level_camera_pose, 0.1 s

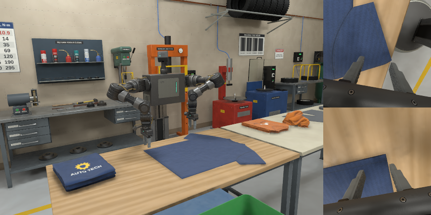R -124 569 1548, 0 100 0, -49 0 87, 53. L 251 543 1889, 0 100 0, -49 0 87, 55. Base. Camera 621, -1 19 98, 100 3 0
R469642637500600500451500587053 L563636722500600500451500587055 B500500500

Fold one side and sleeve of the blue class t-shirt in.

R469645637500600500451500587053 L563641723500600500451500587051
